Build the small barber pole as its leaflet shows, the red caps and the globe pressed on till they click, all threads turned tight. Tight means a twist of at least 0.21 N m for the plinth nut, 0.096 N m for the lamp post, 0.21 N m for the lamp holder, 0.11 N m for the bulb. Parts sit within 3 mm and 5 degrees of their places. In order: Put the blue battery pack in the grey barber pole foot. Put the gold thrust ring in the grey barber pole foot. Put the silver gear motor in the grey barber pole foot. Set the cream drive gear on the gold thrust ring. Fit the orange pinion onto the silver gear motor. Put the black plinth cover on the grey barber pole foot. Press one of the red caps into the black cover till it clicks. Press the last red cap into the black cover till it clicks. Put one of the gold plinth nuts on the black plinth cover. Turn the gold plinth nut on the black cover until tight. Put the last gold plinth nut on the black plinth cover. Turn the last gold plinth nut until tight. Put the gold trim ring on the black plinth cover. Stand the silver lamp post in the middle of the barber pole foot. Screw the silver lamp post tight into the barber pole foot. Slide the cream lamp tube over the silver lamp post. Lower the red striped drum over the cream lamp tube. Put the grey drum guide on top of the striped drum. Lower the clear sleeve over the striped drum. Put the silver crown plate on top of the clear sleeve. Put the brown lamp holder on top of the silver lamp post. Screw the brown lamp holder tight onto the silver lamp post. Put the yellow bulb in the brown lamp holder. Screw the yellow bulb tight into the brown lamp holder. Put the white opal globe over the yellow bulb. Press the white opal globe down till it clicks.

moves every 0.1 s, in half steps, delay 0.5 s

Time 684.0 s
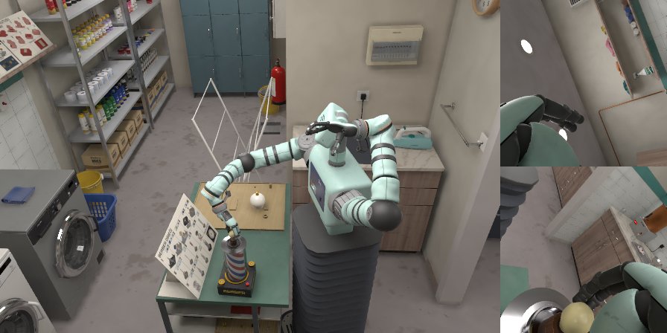C535 R462793545500600500570500429033t513517605i520562605m506562606e477757626 L541659502430521432569544443081t513510603i518411604m503410605e580691454

Rt500504500i500497500m500497500
R502496502502500500500t500506500i500495500m500494500
Ri500495500
R502498502t500501500i500494500m500499500
R503498504500504500500t500504499i500499500m500498499
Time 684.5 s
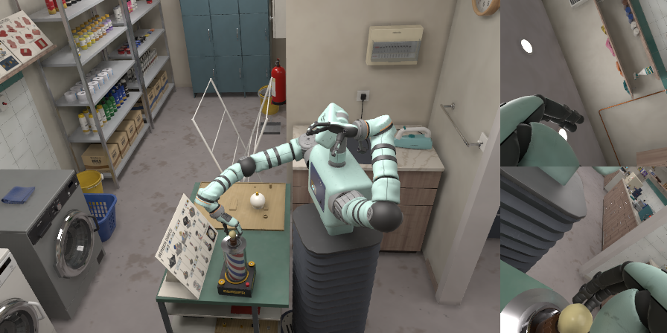C535 R462792545500600500591500459033t513517605i520562605m506562606e478754613 L542658502430521432569544443081t513510603i518411604m503410605e580691454

R503498504500510500500t500509498i499497499m499496498
R501498504500518500500t501515496i499495498m499493497
R501498504500550500500t501512497i499496498m500495498
R502496502500584502500i500496499
R503496504498600502500t501512497i499495499m500494498
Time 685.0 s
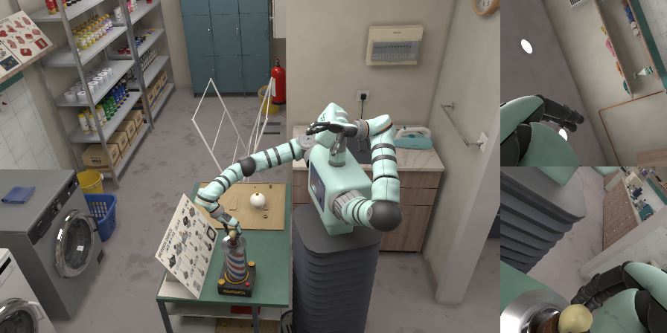C535 R462792545500600501591500458027t513519605i520558606m506559606e478753612 L542659502430521432569544443081t513510603i518411604m503410605e580691454

R501496504498604500500t501513497i499494499m499493498
R501496504498604500500t501514497i499493499m499492498e503500571
R500496502498604500500
R500496502498602500500e500484531
R500496502498602502500
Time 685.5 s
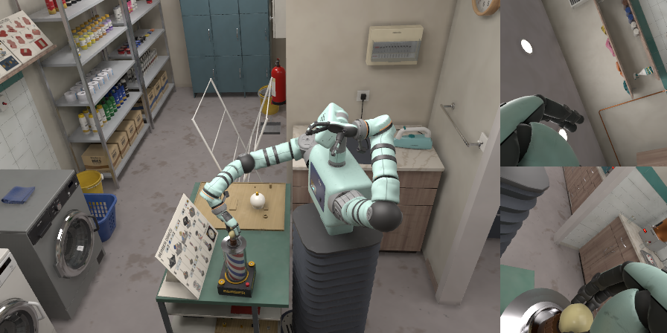C535 R462792545499600502562502421025t513521604i520558605m506559605e477756623 L541658502430521432569544443081t513510603i518411604m503410605e580691454

R500498502498602502500
R501498504498604500500
R501498504498604500500
R500498502500604502500
R500498502500604502500
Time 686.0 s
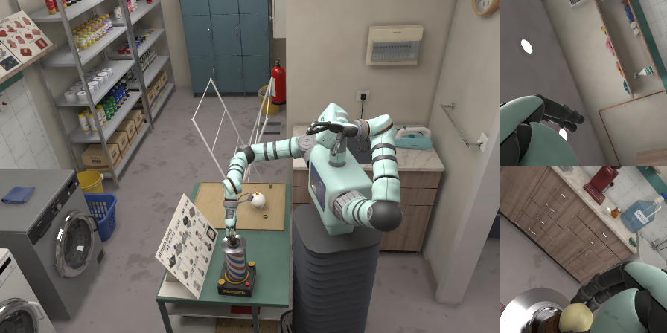C535 R462793545500600502469502405025t513521605i520558605m505559605e477755639 L542658502430521432569544443081t513510603i518411604m503410605e580691454

R501496504500596502500
R501496504500560500500
hold
hold
hold
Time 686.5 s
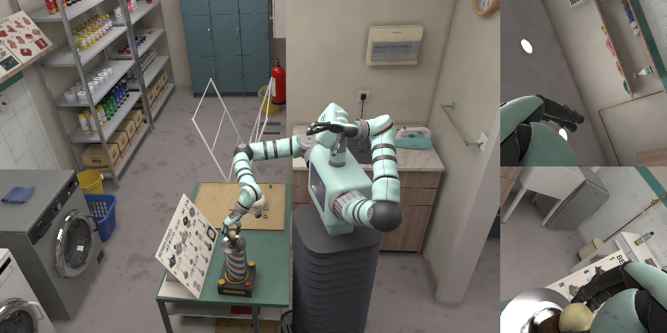C535 R462793545500600501404500473024t513521605i520558605m505558605e475746628 L542659502430521432569544443081t513510603i518411604m503410605e580691454

Rt500511497i499495498m500495498
Rt499504499i500498499m500498499
Rt499500500i500501500m500501500
Rt500499500i500502500m500502500
Rt500499500i500502500m500502500
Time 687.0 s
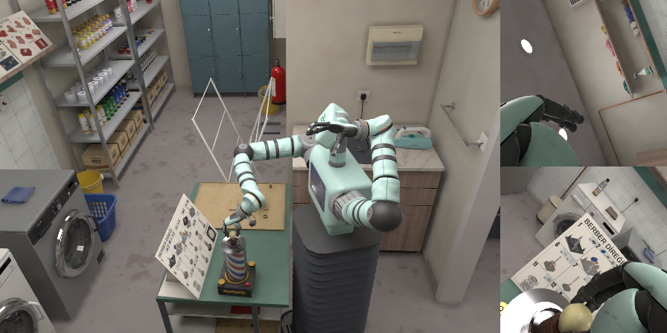C535 R462793545500600500400500509024t513521605i520558606m505558605e476739617 L541658502430521432569544443081t513510603i518411604m503410605e580691455

Rt500498500i500503500m500503500
Rt499497500i500503500m500503500
Rt499497500
hold
Rt500499500
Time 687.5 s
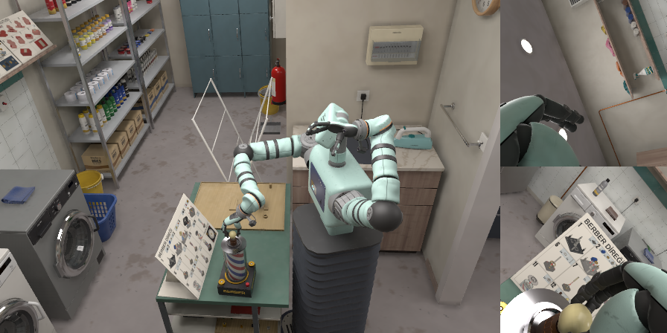C535 R462793545500600501400500509028t513519605i521559605m505560605e476739617 L541658502430521432569544443081t513510603i518411604m503410605e580691454

hold
R503498504500496500500t500501500
R503498504500486500500
R501496504500456500500
R501498504500424500500
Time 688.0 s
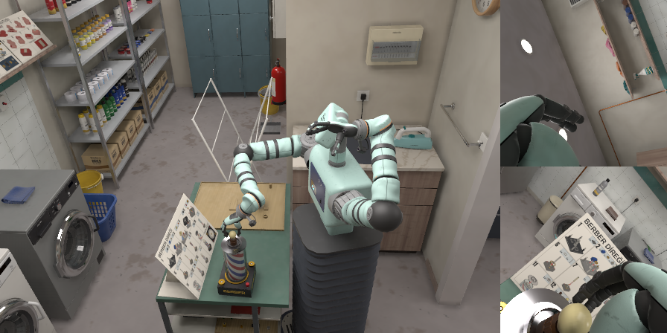C535 R462793545500600501400500509034t513516605i521563605m505563605e476739617 L541659502430521432569544443081t513510603i518411604m503410605e580691454

R501498504498408500500
R501498506498404500500
R501498504500404500500
R502498502500406498500
R502498502498406498500
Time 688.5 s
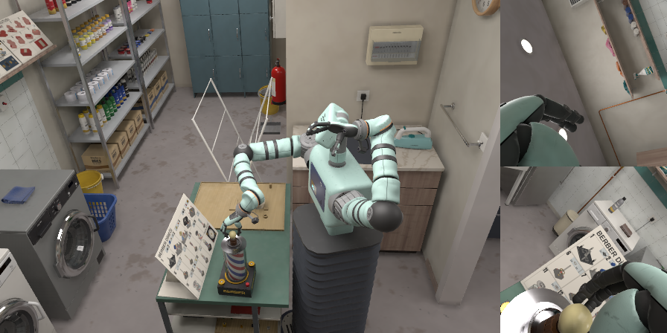C535 R462793545500600501401501485034t513516605i521563605m505563605e475742621 L542659502430521432569544443081t513510603i518411604m503410605e580691454

R500496502498404498500
R500496500498404498500
R500496500498406498500e500522471
R502496502500406498500
R502496502500412498500
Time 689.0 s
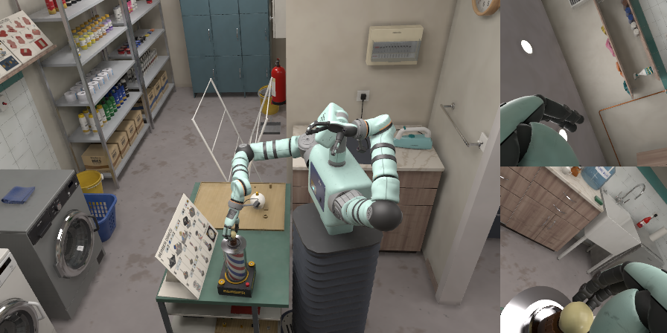C535 R462793545500600502450502413034t513516605i521563605m505563605e477753638 L541658502430521432569544443081t513510603i518411604m503410605e580691454

R502496500498444500500
hold
hold
R503496505500500500500
hold
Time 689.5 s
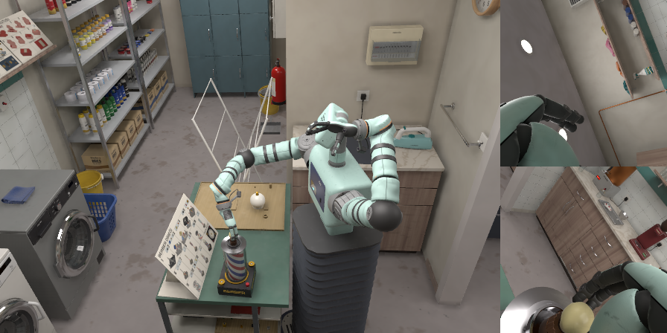C535 R462793545500600501536501407034t513516605i521563605m505563605e477757634 L541658502430521432569544443081t513510603i518411604m503410605e580691454

hold
Rt500504500i499497500m500497500
Rt500507500i499495500m500495500
Rm500495500
Rt500506500i500495500m500495500
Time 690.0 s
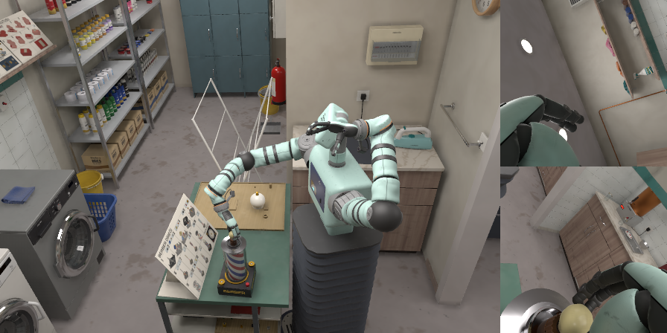C535 R462793545500600500552500414034t513516605i521563605m505563605e477757629 L542658502430521432569544443081t513510603i518411604m503410605e580691454

Rt500505499i500499500m500498499
Rt501511497i500496499m500496498
Rt501516495i499494498m500494497
Rt501516495i499493498m500493497
Rt501516495i499492498m500492497
hold
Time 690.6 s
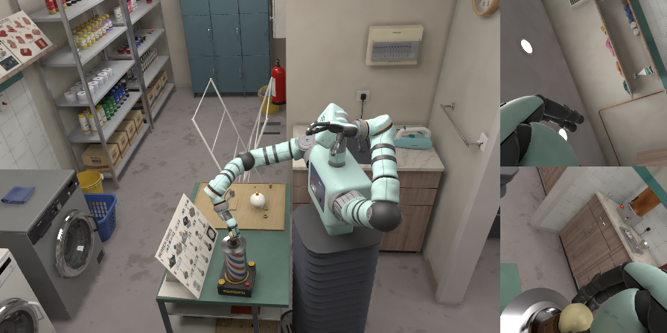C535 R462793545500600500551500414026t513520606i520559606m505559606e477757629 L541658502430521432569544443081t513510603i518411604m503410605e580691454

R502496502500506500500m500492498
R502496502500522500500
R502496502500538500500
R502496502500546500500
R502496502500548500500
R502496502500548500500
R502496502500546502500
R502494502500546502500
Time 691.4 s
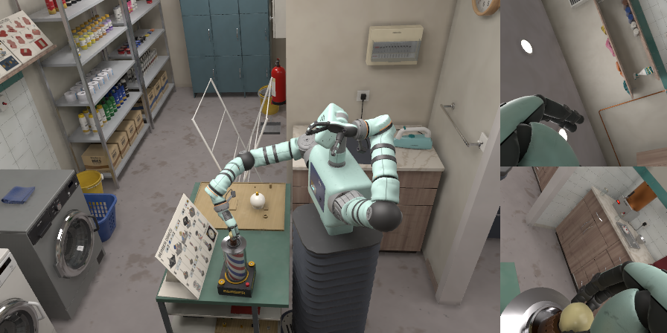C535 R462793545500600500545500411024t513522605i520559605m505559605e477758631 L541658502430521432569544443081t513510603i518411604m503410605e580691454

R502494502500544500500
R500496502498528500500
Rt504516495
hold
R500494502
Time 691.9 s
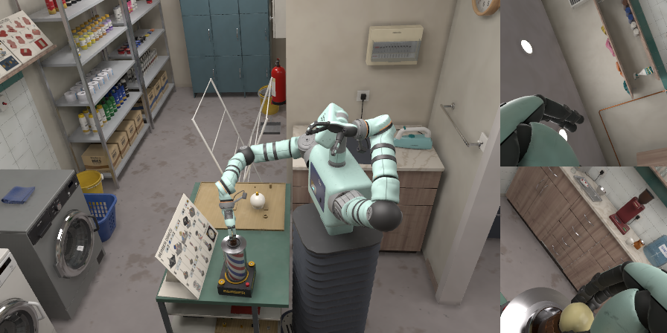C535 R462793545500600501502501400024t513522605i520558605m505559605e477755638 L541658502430521432569544443081t513510603i518411604m503410605e580691454

Rt504513497i499495499m499494498
Rt501504499i500498499m500498499
Rt500499500i500501500m500501500
Ri500501500m500502500
Rt500498500i499502500m500502500
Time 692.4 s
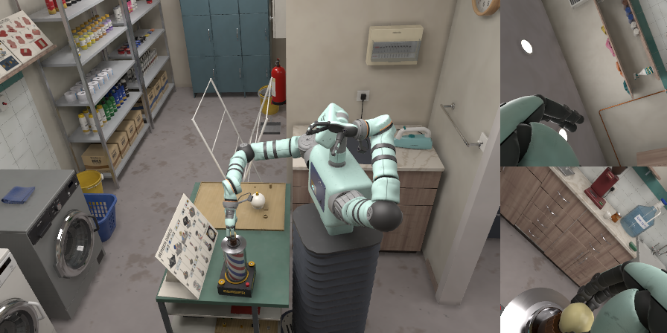C535 R462793545500600500481500402024t511522604i520558605m506559605e477754640 L542658502430521432569544443081t513510603i518411604m503410605e580691454

Rt500498500i500502500m500503500
Rt500498500i500503500
Rt500498500
Ri499500500
R502498502t501499500m500499500
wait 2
Ri500501500
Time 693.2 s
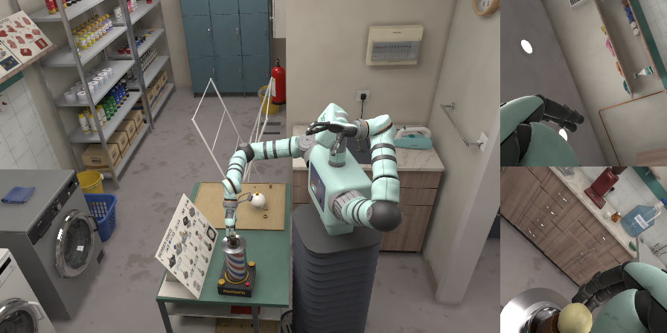C535 R462793545499600500481500402032t511518604i521562605m505563606e477753640 L541659502430521432569544443081t513510603i518411604m503410605e580691454

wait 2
Rt501505500i500496500m500494500
hold
Ri500496500m500494500
Rt500501500i500501500m500499499
Rt501506499i500498500m500496499
Rt501512497i499495499m500494497
Rt501516496i499493499m500492497
hold
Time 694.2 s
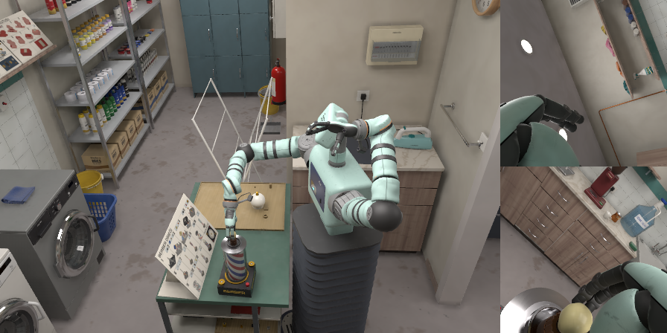C535 R462793545500600500481500402027t512519605i520559605m505558606e477753640 L541659502430521432569544443081t513510603i518411604m503410605e580691454

Rt501515496i499493498m500491497
R502496502500502500500
R502496502500512500500
R503496504500530500500e500496500
R503496504500544500500
R502496502500548500500
R503496504500548500500t505515496m499491497
R503496504500548500500
R500494502500548502500
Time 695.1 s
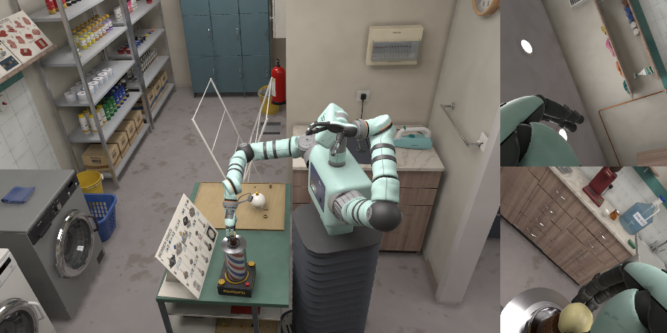C535 R462793545500600500477500403025t512521604i520558605m506558605e477753640 L541659502430521432569544443081t513510603i518411604m503410605e580691454

R502494502500548502500t508515496i499494499
R504494501500536500500
R506494501500518500500
hold
Rt509514496i499492498m499495498
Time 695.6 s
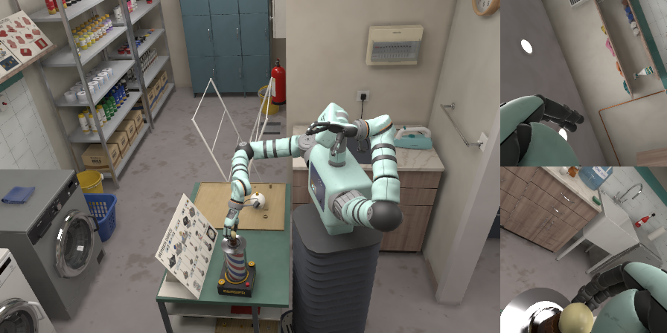C535 R462793545500600500438500422024t509521604i520558605m506558605e476750638 L541659502430521432569544443081t513510603i518411604m503410605e580691454

hold
R504496501
hold
hold
R505496497
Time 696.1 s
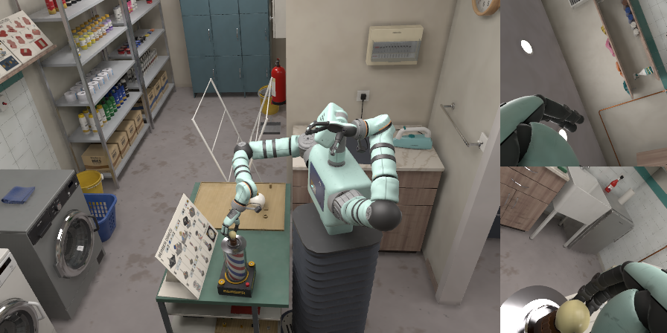C535 R461793546500600501420500440022t509522604i520559605m505555605e476748634 L541658502430521432569544443081t513510603i518411604m503410605e580691454

Rt505508499i499494499m500498500
R507494496t501501500i500499500m500499500
R507494494t500499500i500501500m500501500
Rt500499500i500502500m500502500
R507496496t501499500i500502500m500502500
Rt501498500i500503500m500502500
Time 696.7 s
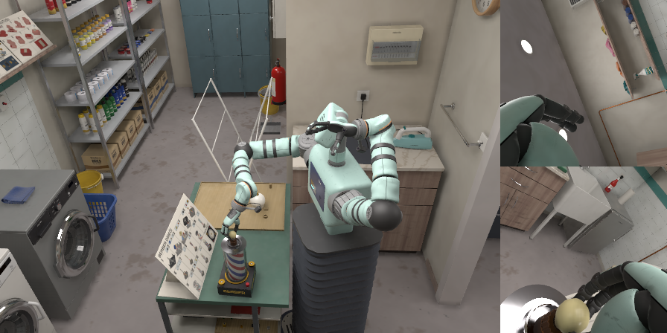C535 R461793546499600501420500440021t510523604i521559605m504554604e476748635 L541658502430521432569544443081t513510603i518411604m503410605e580691454

Ri500502500m500502500
Rt502498499i500500499m500502499
Ri500499500
Rt501500500
hold
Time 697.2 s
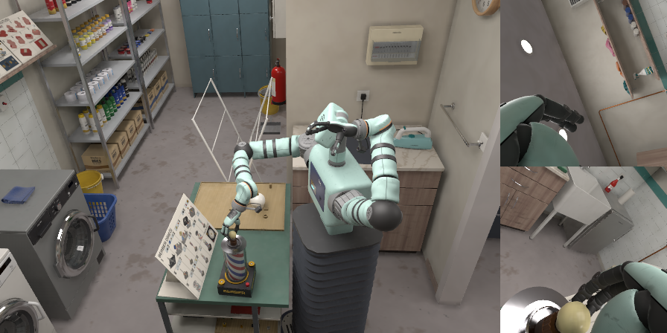C535 R462793545500600501420500440027t509520604i521561605m504557605e476748634 L541658502430521432569544443081t513510603i518411604m503410605e580691454

Rm500499500
Rt499500500
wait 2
Rt502503501i499495500m501498501
Rt503504501m501497501
Ri499495500
Rt501502500i500499500m501500500
Rt501507498i500496499m500497499
Rt501513496i499494498m500495497
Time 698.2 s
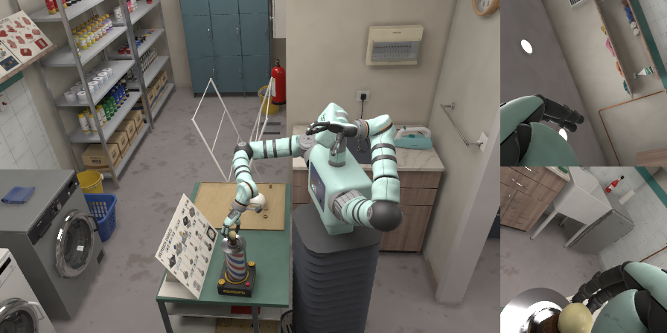C535 R462793545500600501420500440030t510518604i521562605m504559604e476748634 L541659502430521432569544443081t513510603i518411604m503410605e580691454

Rt502515496i499492498m500493497
Rt502515496i499492498m500492497
R502496502500508500500m500493498
R502496502500528500500i499492498
R502496502500542500500
R502496502500546500500
R502496502500548502500
R502494502500548502500
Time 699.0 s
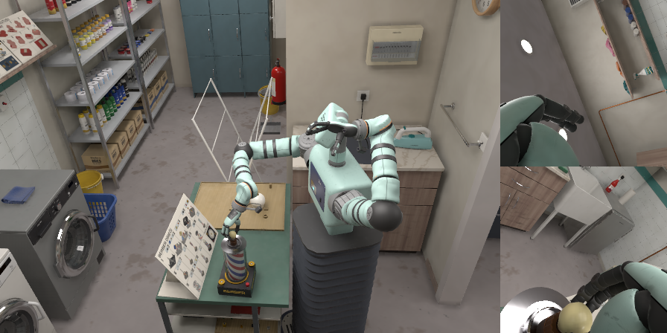C535 R462793545500600501419500441024t512521604i520558605m505557605e476748634 L541659502430521432569544443081t513510603i518411604m503410605e580691454

R502494502500548500500t508514497
R502494502500548500500
R504494499500542502500t511514497i498492498
hold
R504494497500506500500
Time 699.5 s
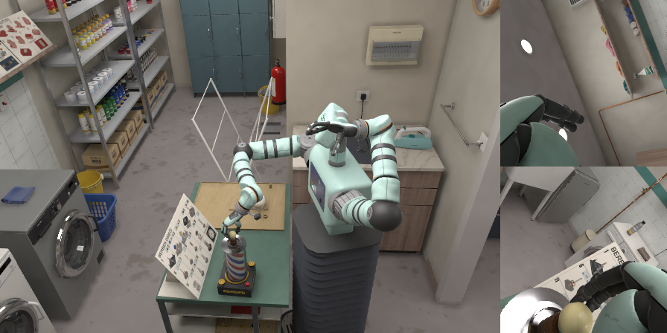C535 R462793545500600501403500477023t507522603i521557605m506557605e475744626 L541659502430521432569544443081t513510603i518411604m503410605e580691454

R502494498500502500500
Rt512513497
R502496500
hold
Rt512514496i498491498
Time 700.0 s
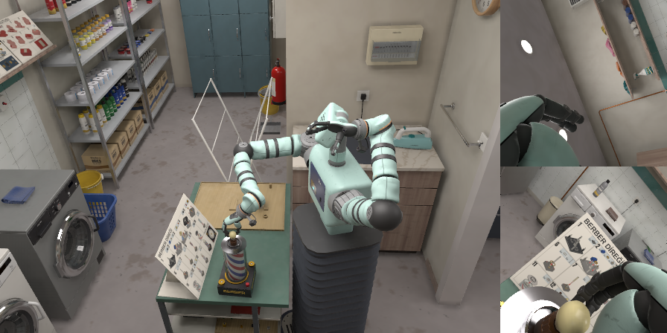C535 R462793546500600500400500508021t507523603i521558605m505555604e476737617 L541658502430521432569544443081t513510603i518411604m503410605e580691454

hold
Rt509510498i499494499m500498500
Rt502502500i500498500m500499500
R503494495t499499500i500500499m500501500
Rt500498500i500501500m500502500
R501496496t500498500i500502500m500502500
Rt501498500i500502500m500502500
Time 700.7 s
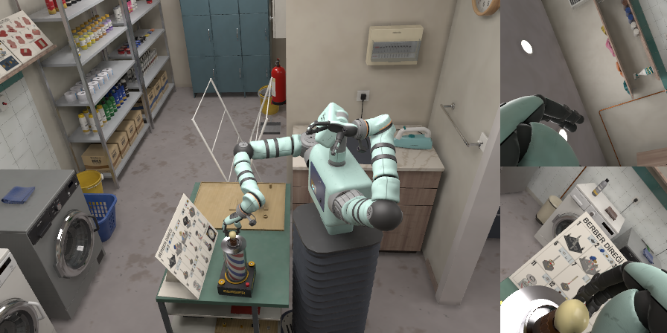C535 R462793546500600501400500509020t509523604i520558605m505554604e476737617 L542658502430521432569544443081t513510603i518411604m503410605e580691454

Rt501497500i500502500m500503500
Rm500503499
Rt501498500
Rt500499500
Rt501500500m500501500
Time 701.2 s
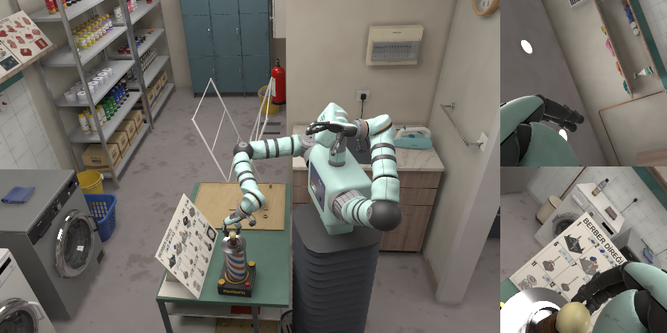C535 R462793545500600501400500509026t507519604i521560606m505557605e476737616 L541658502430521432569544443081t513510603i518411604m503410605e580691454

R503496504500496500500t503500500m500501501
R502496502500484500500t504500501
R502498502500452500500m500501501
R501498504500422498500m500501501
R501498506500412498500t501500500
R501498506498418500500t501500500
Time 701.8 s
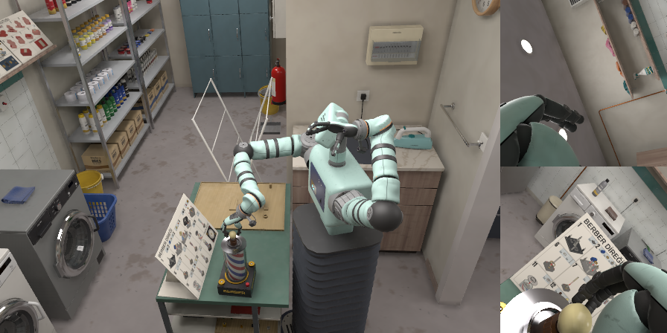C535 R462793545500600501400500508031t508517604i521562605m505560604e476737616 L541659502430521432569544443081t513510603i518411604m503410605e580691454

R501496504498450502500
R500496502498482500500
hold
hold
Ri499501500
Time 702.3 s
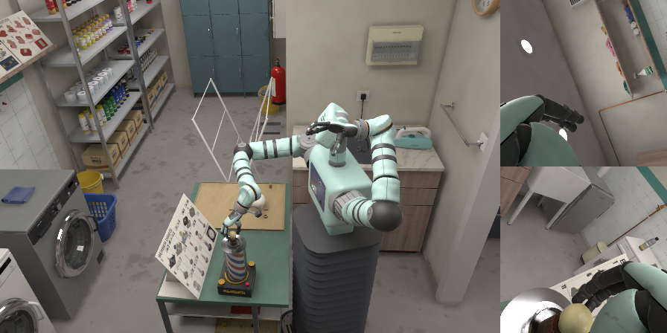C535 R462793545500600501412501452032t512517605i521562605m505562605e475745629 L541658502430521432569544443081t513510603i518411604m503410605e580691454

Rt500501500i499499500m500499500
Rt500506500i500495500m500495500
Ri500495500
Ri500495500m500495500
Rt500502500i500499500m500499500
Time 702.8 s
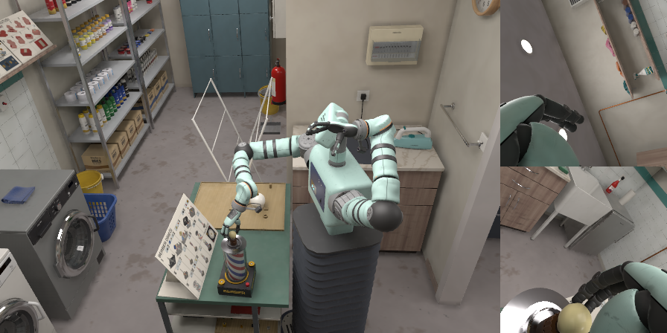C535 R462793545500600501420500440032t512517605i521562605m505562605e476748634 L542659502430521432569544443081t513510603i518411604m503410605e580691454

Rt501507498i499496499m500497499
Rt501513496i499493498m500494497
Rt502517495i499492498m500493497
hold
Rt501516496i499492498
R502496502500502500500
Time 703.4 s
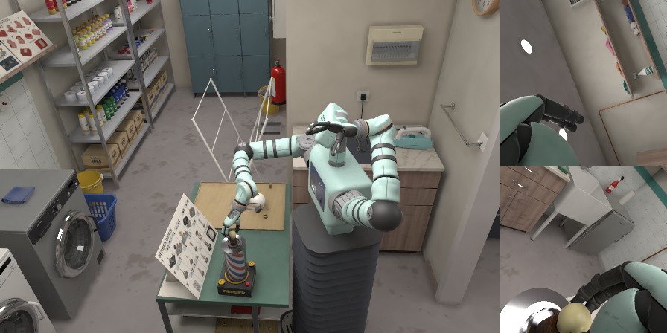C535 R462793545500600500420500440027t512519605i520559606m505558606e476748634 L541659502430521432569544443081t513510603i518411604m503410605e580691454

R502496502500514500500
R502496502500534500500
R502496502500544500500
R503496504500548502500
R501496504500548502500t507515496m499492498
R500496502500548500500
R502496502500548500500
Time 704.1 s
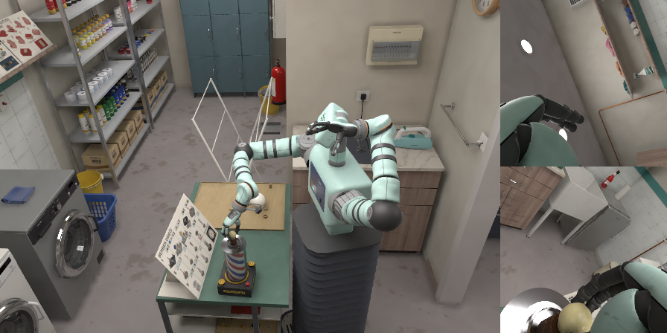C535 R462793545500600500416500446024t511521604i520558605m505558605e476748633 L541658502430521432569544443081t513510603i518411604m503410605e580691454

R502494502500548500500t510515496i498492498m500495498
R504494497500536502500
hold
Rt511514496i498491497
R502496500
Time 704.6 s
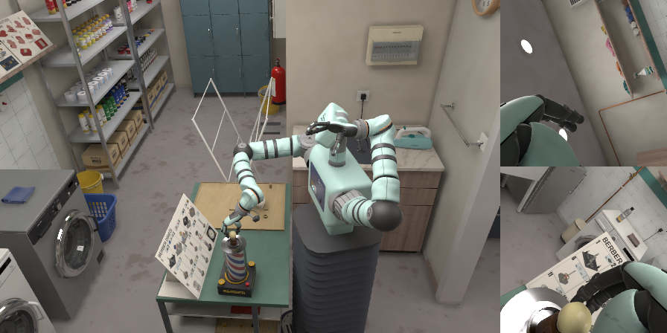C535 R462793545500600500401500489022t507522604i521558605m505556605e475742623 L541658502430521432569544443081t513510603i518411604m503410605e580691454

hold
R502496500t512514497i498490498
hold
hold
hold
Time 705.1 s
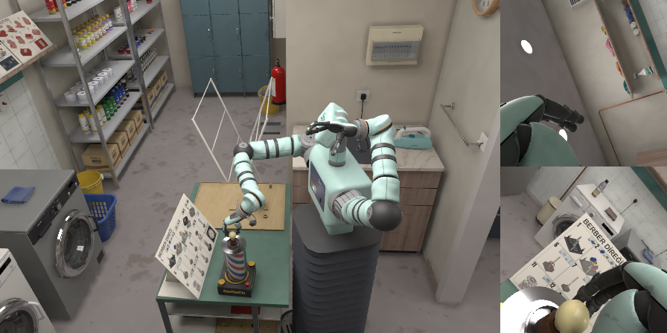C535 R462793546499600500400499509021t508523603i520558605m505554604e476738617 L541658502430521432569544443081t513510603i518411604m503410605e580691454

Rt507508499i499494499m500499500
Rt501501500i500499500m500499500
R501496496t500499500i500501500m500501500
Rt500499500i500502500m500502500
R504496497500500498500t501499500i500503500m500503500
Rt502498500i500503500m500502500
Rt503492500i500507500m500508500
Rt505491500i500504500m501509500
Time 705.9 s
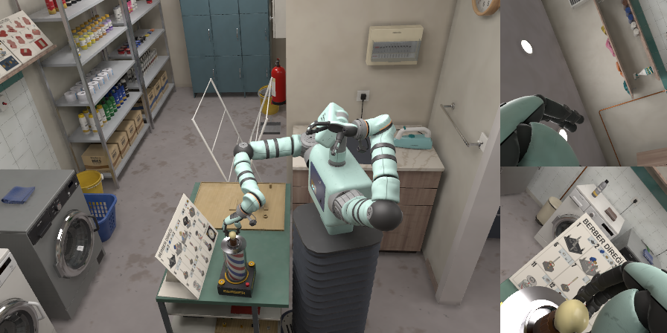C535 R462793546499600500400499509022t508522604i520559606m505554604e476738617 L542658502430521432569544443081t513510603i518411604m503410605e580691454

Rt504494500m501508500
Rt503498500m500503500
hold
hold
hold
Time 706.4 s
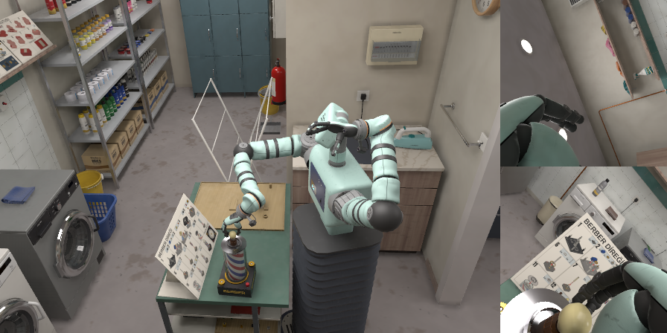C535 R462793545500600500400500509031t508518604i520563606m505559605e476738617 L541659502430521432569544443081t513510603i518411604m503410605e580691454

hold
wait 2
R501494504
R501488504
R502478502
R502468502
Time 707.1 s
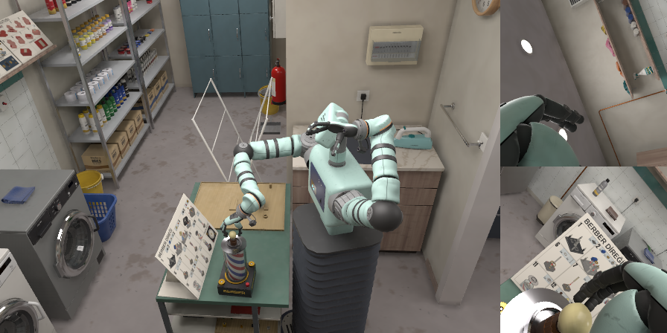C535 R462793545500600500400500509041t513512604i520565606m505566605e476738617 L541659502430521432569544443081t513510603i518411604m503410605e580691454

R503466504
R503472504
R500482502
R501490504
R503496504
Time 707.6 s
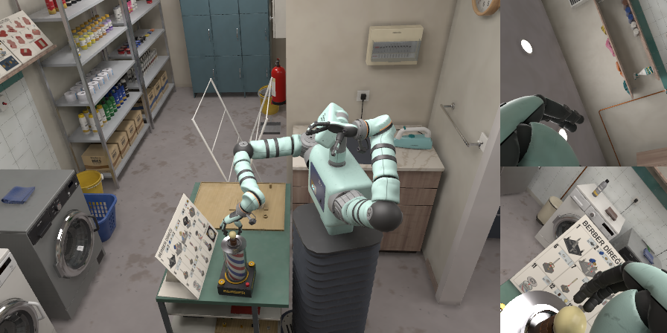C535 R462790545500600500400500509041t513512604i520565606m505566605e476736617 L541659502430521432569544443081t513510603i518411604m503410605e580691454

hold
hold
Re498520500
Re498550500
Re498574502
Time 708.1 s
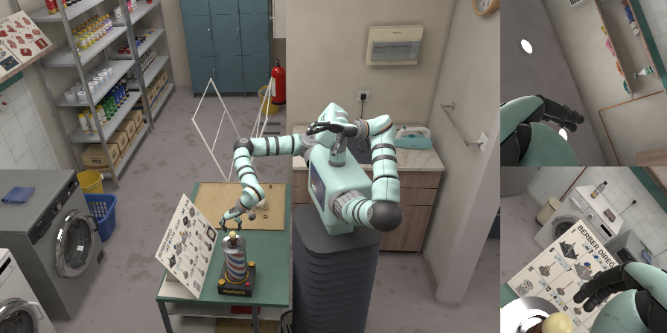C535 R462785545500600500400500509041t513512604i520565606m505566605e476732617 L542659502430521432569544443081t513510603i518411604m503410605e580691454

Re504588497
Re509588494
Re514576487
Re510548490
hold
hold
